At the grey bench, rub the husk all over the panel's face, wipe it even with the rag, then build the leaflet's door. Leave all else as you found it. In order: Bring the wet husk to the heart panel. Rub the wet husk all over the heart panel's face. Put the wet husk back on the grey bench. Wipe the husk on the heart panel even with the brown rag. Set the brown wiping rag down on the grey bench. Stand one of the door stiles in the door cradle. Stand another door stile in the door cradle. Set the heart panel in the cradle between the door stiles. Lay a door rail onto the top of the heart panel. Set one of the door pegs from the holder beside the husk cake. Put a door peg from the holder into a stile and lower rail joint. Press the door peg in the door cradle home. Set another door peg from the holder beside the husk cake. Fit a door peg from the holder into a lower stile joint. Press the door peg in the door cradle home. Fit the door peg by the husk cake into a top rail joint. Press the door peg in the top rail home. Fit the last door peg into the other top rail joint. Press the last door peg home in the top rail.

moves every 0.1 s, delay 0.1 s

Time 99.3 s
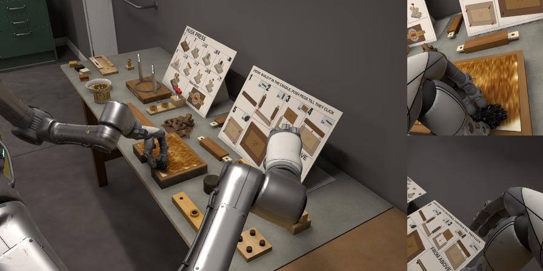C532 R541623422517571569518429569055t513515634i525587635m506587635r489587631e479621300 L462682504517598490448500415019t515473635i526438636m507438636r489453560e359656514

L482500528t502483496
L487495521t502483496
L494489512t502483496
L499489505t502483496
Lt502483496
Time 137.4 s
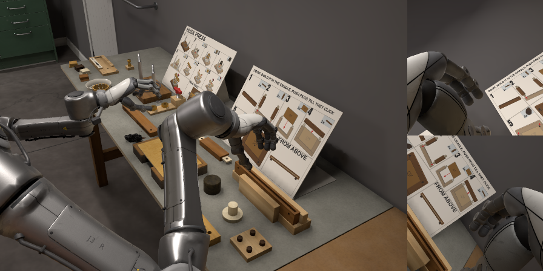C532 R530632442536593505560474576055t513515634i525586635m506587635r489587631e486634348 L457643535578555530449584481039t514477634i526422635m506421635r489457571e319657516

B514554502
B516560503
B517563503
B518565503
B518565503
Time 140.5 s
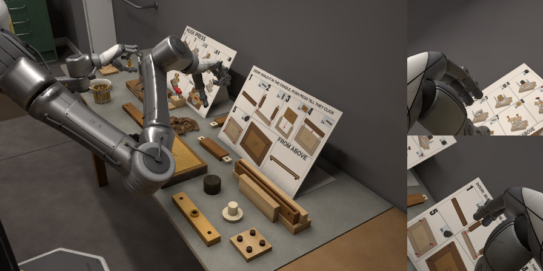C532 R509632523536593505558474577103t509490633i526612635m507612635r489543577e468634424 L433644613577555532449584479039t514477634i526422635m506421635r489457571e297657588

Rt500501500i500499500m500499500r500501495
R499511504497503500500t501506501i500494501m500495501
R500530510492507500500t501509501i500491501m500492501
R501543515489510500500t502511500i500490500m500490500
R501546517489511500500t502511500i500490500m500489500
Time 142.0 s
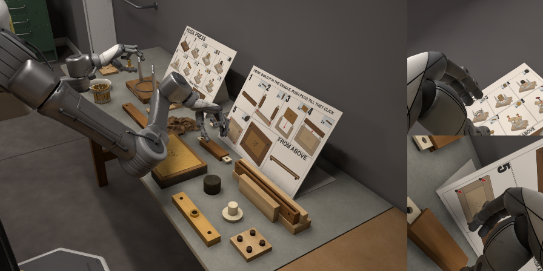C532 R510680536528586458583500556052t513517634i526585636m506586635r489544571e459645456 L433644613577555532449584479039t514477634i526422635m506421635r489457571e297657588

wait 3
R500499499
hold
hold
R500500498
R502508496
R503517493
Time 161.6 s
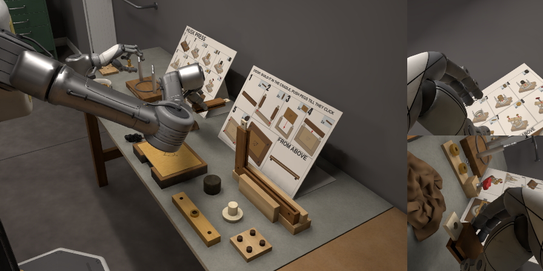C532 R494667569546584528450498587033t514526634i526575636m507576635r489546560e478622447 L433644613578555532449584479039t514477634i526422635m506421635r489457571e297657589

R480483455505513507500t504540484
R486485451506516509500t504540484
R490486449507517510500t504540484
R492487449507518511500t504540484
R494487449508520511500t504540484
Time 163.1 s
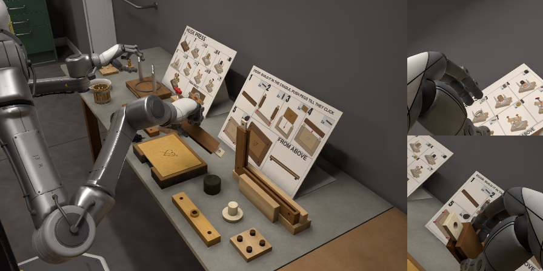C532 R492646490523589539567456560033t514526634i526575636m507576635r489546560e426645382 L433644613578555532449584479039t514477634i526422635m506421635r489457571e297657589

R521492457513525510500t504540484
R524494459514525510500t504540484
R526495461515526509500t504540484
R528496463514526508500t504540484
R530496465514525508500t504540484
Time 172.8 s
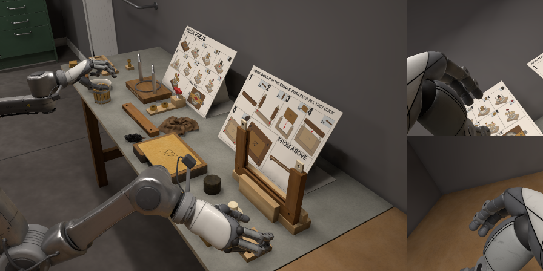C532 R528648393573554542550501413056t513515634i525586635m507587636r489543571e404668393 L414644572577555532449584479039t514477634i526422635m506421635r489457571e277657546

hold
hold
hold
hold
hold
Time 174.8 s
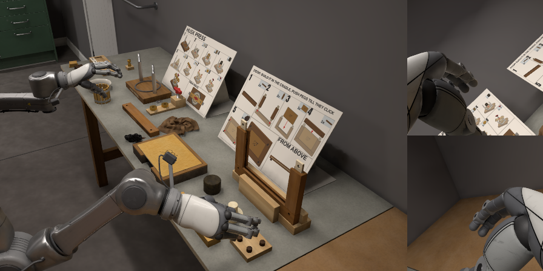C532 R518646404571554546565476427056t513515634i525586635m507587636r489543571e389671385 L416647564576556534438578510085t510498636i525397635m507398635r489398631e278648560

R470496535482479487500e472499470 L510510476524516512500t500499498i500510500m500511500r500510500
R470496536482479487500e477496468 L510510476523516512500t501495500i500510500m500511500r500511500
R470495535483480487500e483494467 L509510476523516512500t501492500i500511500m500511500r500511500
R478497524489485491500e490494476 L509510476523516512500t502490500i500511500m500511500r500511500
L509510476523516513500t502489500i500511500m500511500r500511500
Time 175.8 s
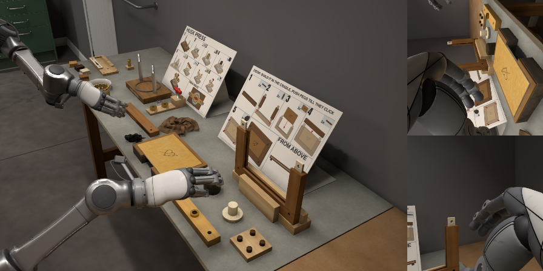C532 R501644424565554553574441469056t513515634i525586635m507587636r489543571e378669370 L428659539573555541449502586033t514475634i525426636m507427635r489426631e321603595

L509509475523516513500t500499500i499500500m500501500
L509510476523515513500t500497500i500497500m500499500e569459491
L508510476523515513500t500492498i500502499m500501499e571461482
L508510475523515513500t500501500i500499500m500499500e572460474
L509509475523515513500t500501500i500499500
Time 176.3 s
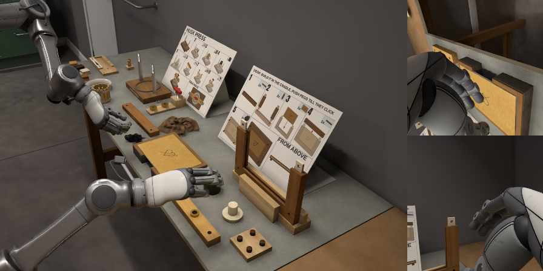C532 R501644424565554553574441469056t513515634i525586635m507587636r489543571e378669370 L433665526573552544480455587022t516468633i525431634m507429634r489427631e357583589

L509510475523515513500t499504502i500496501
L509510475523515512500
L509510475523514512500
L508510475523514512500
L508510474523514513500
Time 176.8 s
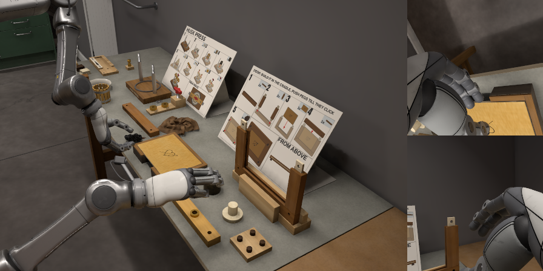C532 R501644424565554553575441469056t513515634i525586635m507587636r489543571e378669370 L438671514575548546516421559028t515472634i524427635m507427635r489427631e390566561

L508510475522514512500
L508514480518512510500e527501447
L508520486512508507500e515520471
L507527495505504504500e506532491
Re502500500 L507530501501501502500e499539505
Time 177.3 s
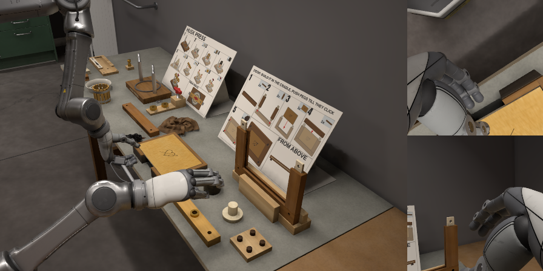C532 R501644423565554553575441469056t513515634i525586635m507587636r489543571e378669370 L444680505576546545539411524028t515471634i524427635m507427635r489427631e404568539

L504521503e497529508
L501507501e498514505
Le499503502
L498499498
hold
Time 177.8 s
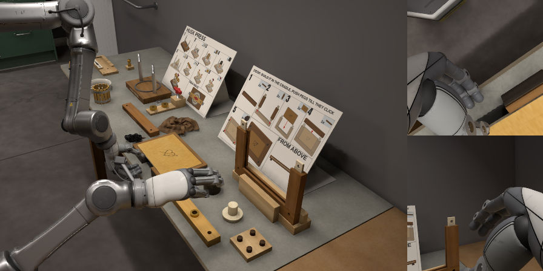C532 R501644424565554553575441469056t513515634i525586635m507587636r489543571e378669370 L446687506576547545541412524028t515471634i524427635m507427635r489427631e403575541

hold
hold
hold
R499498501
hold
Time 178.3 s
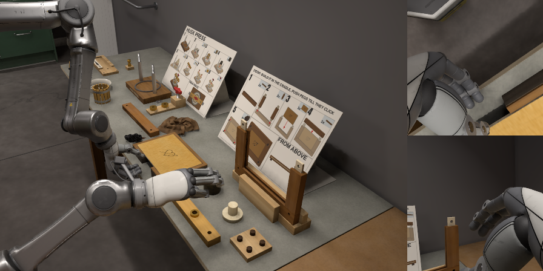C532 R501644424565554553575441469056t513515634i525586635m507587636r489543571e378669370 L446687506576547545541412524028t515471634i524427635m507427635r489427631e403576541

R498498501
hold
hold
L504499504
L510499508
L513499510
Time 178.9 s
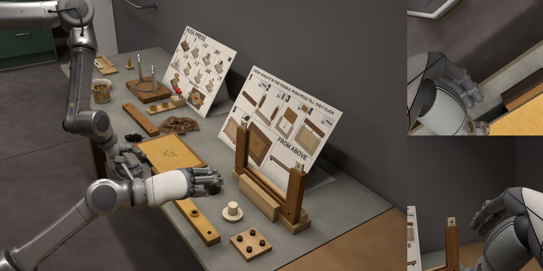C532 R501644424565554553575441469056t513515634i525586635m507587636r489543571e378669370 L448687507576547545541412524028t515471634i524427635m507427635r489427631e403575541

L514499510
L515499509
L515499509
L514499510
L513499509
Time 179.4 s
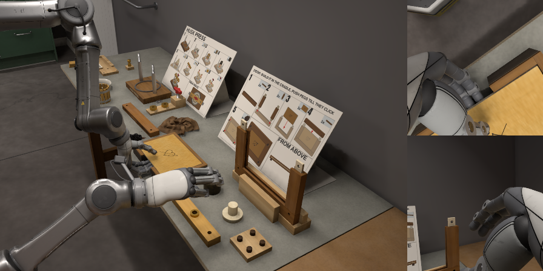C532 R501644424565554553575441469056t513515634i525586635m507587636r489543571e378669370 L457687512576547545541412524028t515471634i524427635m507427635r489427631e403574542

L508499506
hold
L499499500500501499500
L498499500
hold
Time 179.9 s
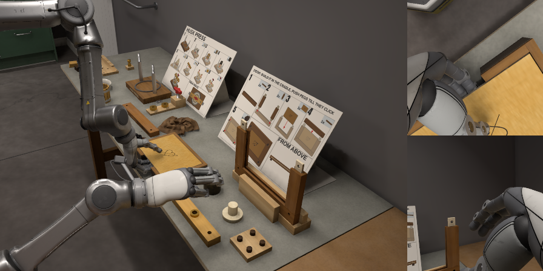C532 R501644424565554553575441469056t513515634i525586635m507587636r489543571e378669370 L459687514576547545540412524028t515471634i524427635m507427635r489427631e402574542

Lt501497500i500501500m500501500r500502500
Lt501494500i500505500m500504500r500505500
Lt501494500r500505500
Lt501495500i500505500m500504500r500505500
Lt501495500i500505500m500504500r500505500
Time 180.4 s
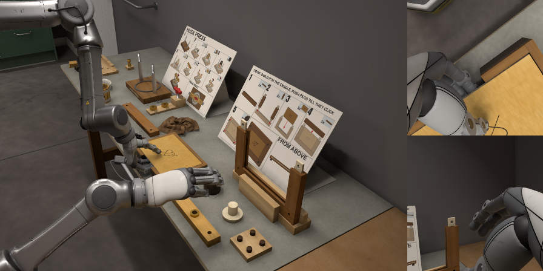C532 R501644424565554553575441469056t513515634i525586635m507587636r489543571e378669370 L459687514576547545540412524017t516465634i524432635m507432635r489432632e402575542

Lt501495500i500505500m500504500r500501500
Lt501495500i500505500m500504500
Lt501495500i500505500m500504500
Lt501495500i500500499m500504500r500499500
Lt500500499i500499499m500505500
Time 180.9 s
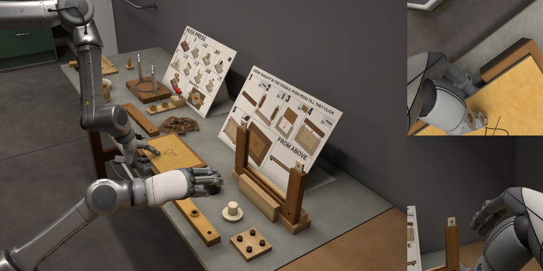C532 R501644424565554553575441469056t513515634i525586635m507587636r489543571e378669370 L459687514576547545540412524006t517459635i525437636m507437635r489433632e402575542

Lt501492497i499506498m500501499r500501499
Lt502478491i498515496m500506497r500504499
Lt504465483i497521492m499510495r500505498
Lt505462480i496523490m499512494r500504499
Lt505463480r500504499
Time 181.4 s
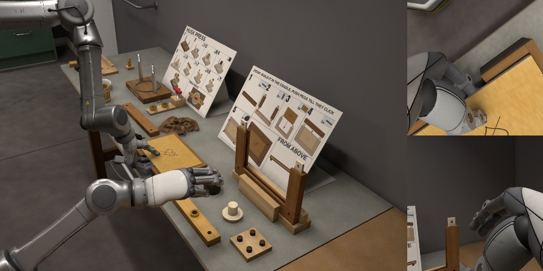C532 R501644424565554553575441469056t513515634i525586635m507587636r489543571e378669370 L459687514577546545540411523002t517457634i525439635m506439635r489436630e402575542

Lt505463480
L498499501500500500500t505463480
L498494501503500495500t505463480
L498489500507500490500t505463480
L498484499508500488500t505463480i491522489
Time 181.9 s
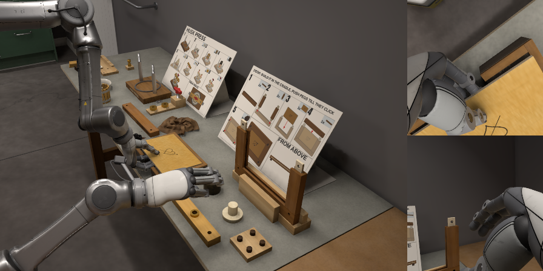C532 R501644424565554553575441469056t513515634i525586635m507587636r489543571e378669370 L459684514580537547532407519000t517456634i529441635m506439635r489437630e402576542

L498479499506500489500t505463480m500510495r500503499e498502504
L498473500504500493500t505463479e496499510
L498468501503500496500t505462480m499509496
L499464500t505462479i494520490
L500464499t505462479
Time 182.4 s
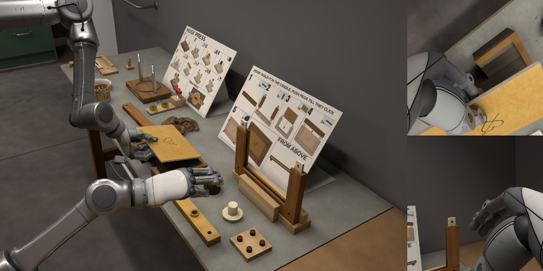C532 R501644424565554553575441469056t513515634i525586635m507587636r489543571e379670370 L459669514583525549521403513000t517457634i526441635m506440634r489438630e401570545

L499477500t505463480
Lt505463479
Lt505463479r500501500
Lt505463479i497522489m500508496
Lt505463480
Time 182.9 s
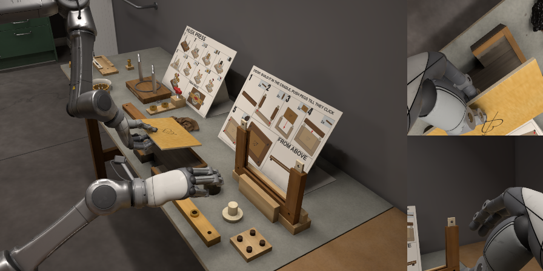C532 R501644424565554553575441469056t513515634i525586635m507587636r489543571e379670370 L459664514583525549521403512000t517456634i524441635m506440634r489439630e400565546

Lt505463480
Lt505463480r500501500
L498499500t504463480
Lt504463480r500502500
Lt504463480
Lt504463480
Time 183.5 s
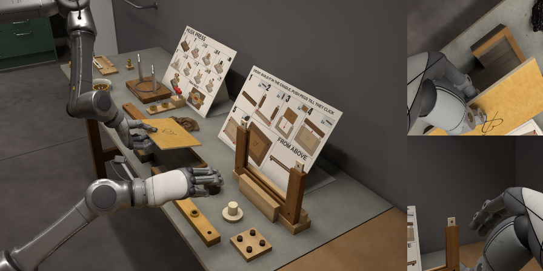C532 R501644424565554553575441469056t513515634i525586635m507587636r489543571e378670370 L459664514583525549521403512000t517456634i523441635m506440634r489440630e400565546

Lt504463480m500507497r500502499
Rt500499500i500501501 Lt504463480
Rt499494501i500508502m500504500r500499505 Lt504463480
Rt498485501i500515502m500512501r499501526 Lt504463480
Rt497480499i500521499m500520500r498529553 Lt504463480
Rt497482498i499513498m500520499r498559552 Lt504463480
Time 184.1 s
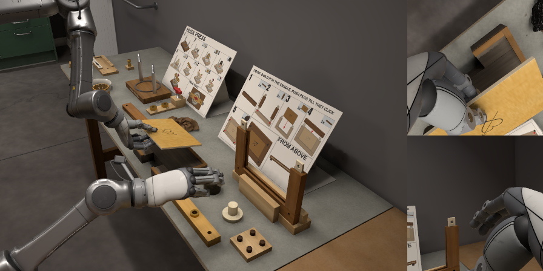C532 R501644424565554553575441469077t511504635i525600637m507596636r489542590e378670370 L459664514583525549521403512000t517456634i523440635m506440634r489440630e400566546

Ri499509498r501558529 Lt503463480
Ri500504499r501539506 Lt503463480
Rr501519498 Lt503463480
Lt503463480
R498492509502498504500t501506501i500496501m500496500r500496499 L500495502503503495500t503463480
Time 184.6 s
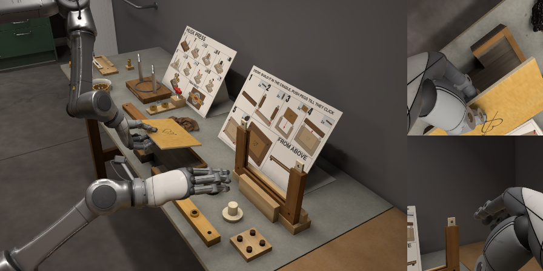C532 R501644424565554553575441469103t509490633i525612635m507612635r488611632e378670370 L459664514583525549521403512000t517456634i523440635m506440634r489440630e400566546

R498482524506494512500t501509501i500493500m500492500r500490500 L503490503508509487500t503463480
R497475535508490518500t502511500i500490500m500490500r500488500 L505486504512514482500t503463480e498512506
R496473539508489520500t502510500i500491499m500490500r500489500 L506485504513516481500t503463480m500506498e494522516
R495473539508489521500t502510500i500491500m500490500r500489500 L507484504513516480500t503464480e488531523
R495473539508489521500t502510500i500490500m500489500r500489500 L506484505513516480500t502464480e486533523
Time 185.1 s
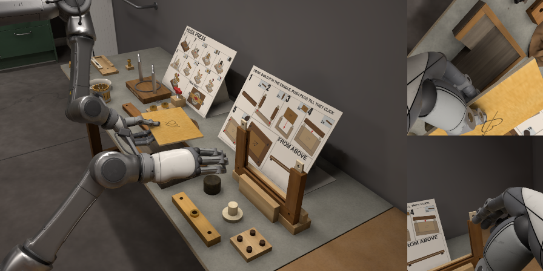C532 R499634440541561568591467475079t511504634i525599635m507600635r488597631e403662365 L463656514594495533497400493000t517456634i523440635m507440634r489440630e397574551

R495473539509490520500t502510500i500489500m500489500r500490500 L507484506514516480500t502464480m499507497e484531523
R496472538509490520500t502511500i500489500m500489500r500490500 L508483506514516479500t502464480e483527522
R497474538509489520500t502510500i500490500m500490500r500490500 L507484505513516479500t502464480e482526521
R497474538509489520500t502509500i500490500m500490500r500495500 L508483505513516480500t502464480e482523519
R496474538509490520500t500501500i500498500m500499500r500497500 L509483506514516480500t502464480e482520518
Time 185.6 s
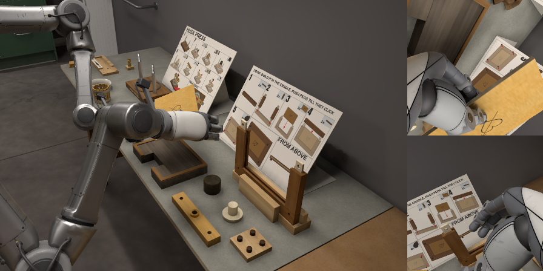C532 R496621461503556583599507492046t514520634i525582635m507582635r488580631e428652375 L468646515590457500458412477000t517456634i523440635m506440634r489440630e389587563

R497474538509490520500t501514497i499491498m500496499r500497500 L509483506514517480500t502464480e483518516
R497476539509490519500t500500501i500498500m500498500 L509483506514517480500t502464480e485515513
R496478539508491518500t500501501i500497501m500496501 L510482506514516480500t502464480e488514509
R494486535506493513500t500507499i500497500m500498500 L510482506514516480500t501464480e496507502
R492499530503497506500t502525493i499487497m500493498 L510482506514516481500t501464480
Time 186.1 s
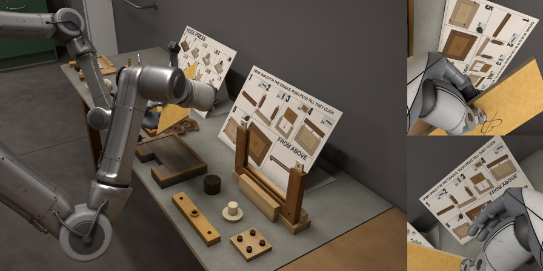C532 R493608483470538588590541513035t514525634i525576636m507577636r489577631e441644392 L472636516564433463423441476000t517456634i523440635m506440634r489440630e382594568

R492505521t500499500i500501500m500499500 L508484504511513485500t501464480
Rt498490502 L504491501t501464480i497523488
L500497500t501464481
Lt501464481m500506498
Lt501464480i495522489
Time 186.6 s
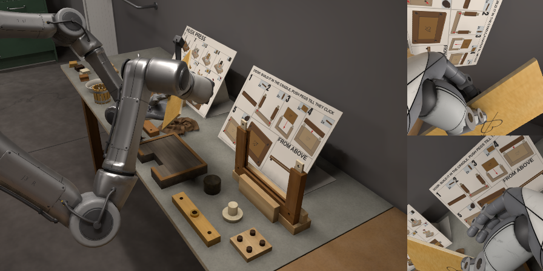C532 R491609490468536588589544514031t515527634i525575635m507575635r489577631e441645396 L475632517545429446411457482000t517457634i525441635m506440634r489440630e384593566

R499499501 Lt501464480
Lt501464481
L500498501t501464481i494521490
L499498500500500499500t501464481
L499498500t501464481
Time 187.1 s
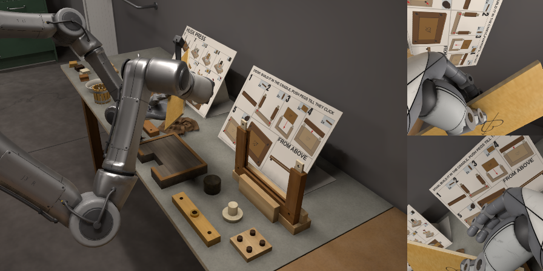C532 R491609490468536588589544514033t515526634i525576635m507575635r489577631e441645396 L475632518545429446412457482000t517457634i527441635m507440635r489439631e384593566

Lt501464481i494521489
Lt501464481
R498500501 Lt501464481
R495504509502498498500 Lt501464481i495522489
R491507517504497496500 Lt501464481
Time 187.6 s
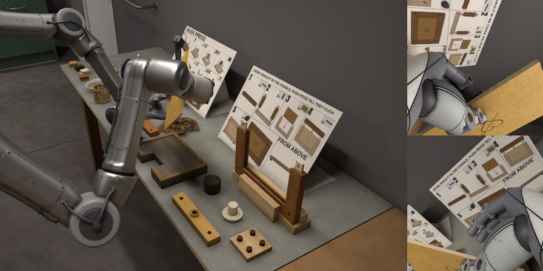C532 R491610490468536588589543515033t515526634i525576635m507575635r489577631e440646397 L475632517545429446411458482000t517457634i525441635m507440635r489439631e384593566

R490508521504498496500 L498499500t501464481
R491508520503498497500 Lt501464481r500504499
R491507518 Lt501464481
R493505515 Lt500464481
R495503509 Lt500464481
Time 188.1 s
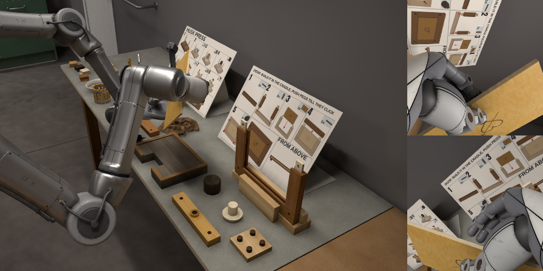C532 R486614501466533588590538521033t515526634i525576635m507575635r489577631e436650402 L475632518545429446411458482000t517457634i525441635m507440635r489439631e384593566

Lt500464481
Lt500464481i496522488r500504498
Lt500464481
Lt500464481
Lt500465481i497523488r500502499
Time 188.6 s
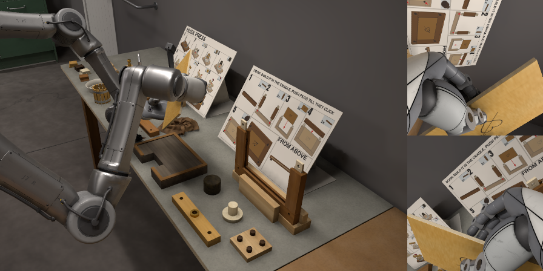C532 R486615502466533588590538520033t515526634i525576635m507575635r489577631e435650403 L475632517545429446411458482000t517456634i523440635m506440635r488441630e384593566

Lt500465481
R498499499 Lt500465481
Lt500465481
Lt500465481
Lt500465481
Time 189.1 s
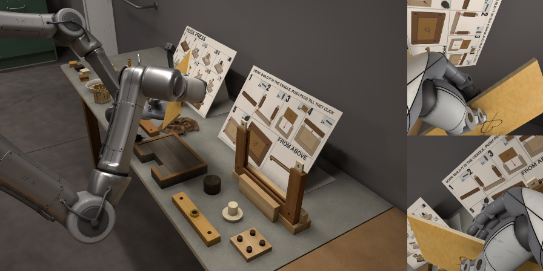C532 R486615502466533588590538520033t515526634i525576635m507575635r489577631e435650403 L475632517545429446411458482000t517456634i525441635m506440635r488440630e384593566

Lt500465481
Rt501504500i500497500m500496500r500497500 Lt499465481
Rt501505500i500495500m500495500r500495500 Lt499465481
Rm500495500r500495500 Lt499465481
Rt501504500i500495500m500495500r500495500 Lt499465481
Ri500495500m500495500r500495500 Lt499465481
Rt500503500i500495500m500495500r500495500 Lt499465482
